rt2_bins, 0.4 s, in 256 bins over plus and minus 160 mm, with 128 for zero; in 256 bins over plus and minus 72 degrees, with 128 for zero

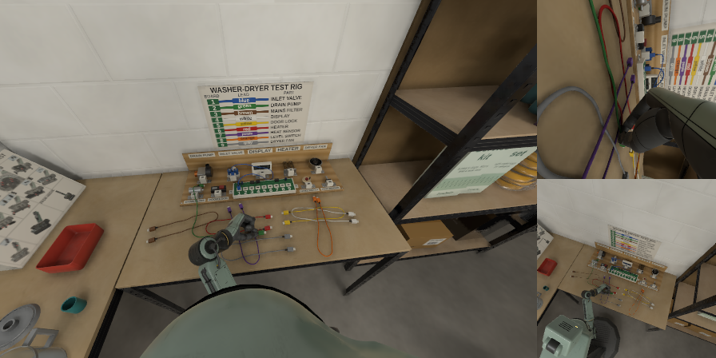R 479 -73 839, -9 -73 -68, 99 -14 2, 0, tips 19 48 149, 22 67 151, 8 53 90, -13 49 80. Base. Head -17 46. Camera 107 -23 1547, 67 -20 -72, -29 -96 0

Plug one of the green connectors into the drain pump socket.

0 124 129 131 128 128 128 255 129 133 127 129 123 126 128 128 125 128 128 125 128 128 128 128 128
